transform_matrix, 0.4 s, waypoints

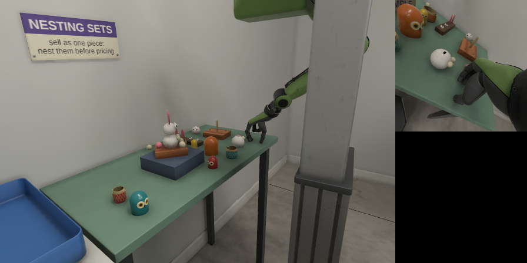R 198 -334 16, 0 0 -100, 99 -14 0, 37, tips 15 21 125, 24 73 126, 6 73 126, -10 40 66. Base. Camera -145 639 376, 54 -79 -29, -83 -55 -5
matrix: 0.145 0.989 0.001 0.198 0.989 -0.145 0.002 -0.334 0.002 0.001 -1.000 0.016; gripper: 0.037; thumb: 0.015 0.021 0.125; index: 0.024 0.073 0.126; middle: 0.006 0.073 0.126; ring: -0.010 0.040 0.066
base: 0.000 0.000 0.000

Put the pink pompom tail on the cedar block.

matrix: 0.140 0.990 -0.001 0.208 0.990 -0.140 -0.002 -0.336 -0.002 -0.001 -1.000 0.038; ring: -0.010 0.040 0.065
